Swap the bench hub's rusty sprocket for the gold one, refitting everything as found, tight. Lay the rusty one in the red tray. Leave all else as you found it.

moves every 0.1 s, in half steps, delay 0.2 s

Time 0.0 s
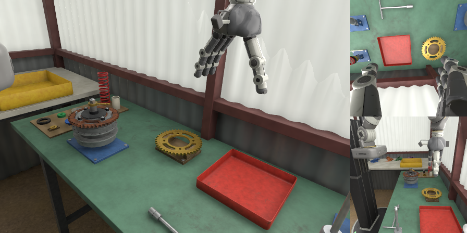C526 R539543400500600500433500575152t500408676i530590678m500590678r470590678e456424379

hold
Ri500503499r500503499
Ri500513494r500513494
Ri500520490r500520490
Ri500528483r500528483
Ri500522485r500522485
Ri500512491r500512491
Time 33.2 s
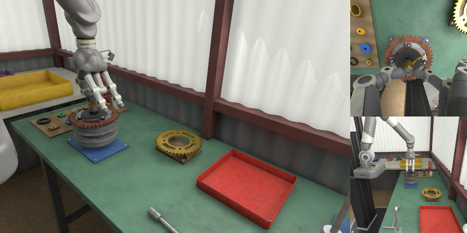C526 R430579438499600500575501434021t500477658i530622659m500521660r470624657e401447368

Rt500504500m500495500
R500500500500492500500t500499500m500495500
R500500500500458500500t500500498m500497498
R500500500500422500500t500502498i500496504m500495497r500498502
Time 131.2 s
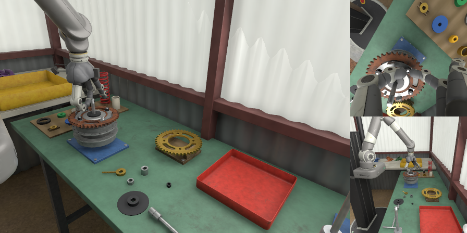C526 R419592448500600500497500600006t500483658i530611668m500513660r470614666e386453387

R499500502500480500500t500507496i500503498m500490495
Rt500509495i500503498m500489494r500498501
Ri500502498r500497502
Rt500507496m500491495r500498501
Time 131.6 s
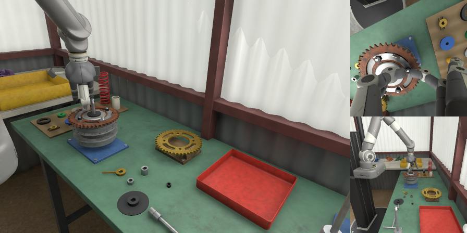C526 R419592448500600500459500591006t500483658i530609669m500513660r470611668e389452386

Rt500502499i500501500m500497499r500501500
R499500502499504502500t500499500i500502498m500501500r500502499
R499500502499510502500t500498500i500503498m500502500
R500502500500524500500t500497500m500504500
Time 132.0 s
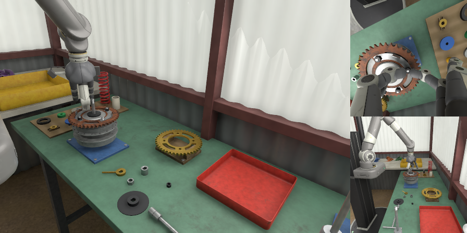C526 R419592448500600500459500591006t500483658i530607671m500513660r470609669e389452386

R500502500500558500500m500503500
R503500499500592500500t500498500
R503500499500606500500t500500499i500504497m500501500r500504497e468506510
R501500498500608500500t500501500i500509493m500501500r500506496
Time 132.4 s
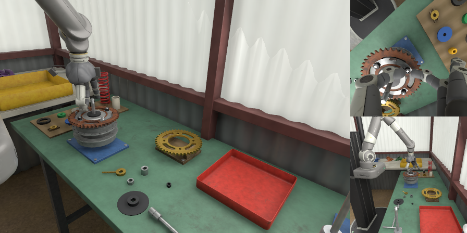C526 R419592448500600500491500600012t500480658i530610669m500516660r470611668e388452387

R500500500500608500500t500501500r500509492
R503500499500608500500i500509493r500509492
R501500498500608500500i500507494r500508493
R501500498500606500500e455514514
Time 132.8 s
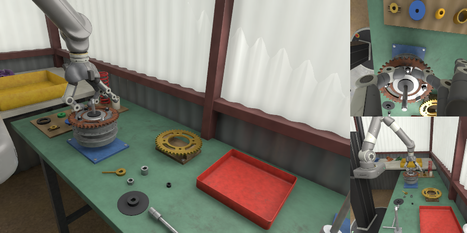C526 R420592448500600500560500580013t500480658i530617664m500516660r470616664e381454389

R501500498498606499500i500503497r500503498
R498500499498600499500i500502498
R500500500501562498500
hold
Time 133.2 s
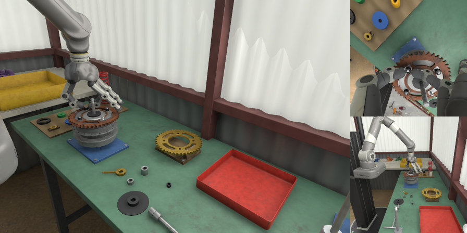C526 R420592448500600500600500499013t500481658i530623658m500517660r470625657e372457392

hold
hold
Rt500505500m500496500
R501500498500498500500m500495500
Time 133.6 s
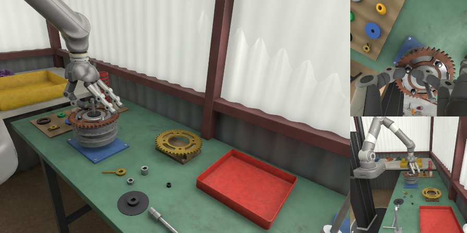C526 R420592448500600500598500482013t500481658i530624657m500517660r470625657e368458393

R501500498500492500500t500505500m500495500
R501500498500480500500t500499500m500499500
R501500498500444500500t500503498i500498502m500495497r500499501
R500502500499408502500i500495505r500497503
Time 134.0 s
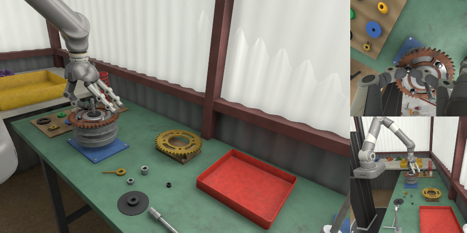C526 R420592448500600500599500487007t500483659i530624657m500514661r470625657e369458393

R499500502499394502500i500493506m500495497r500496504
R499500502500392500500t500504498i500495504m500494497r500495504e535488488
R499500502500392500500t500505497i500497502m500493496r500495504
R499500502500392500500i500500499m500492496r500497502
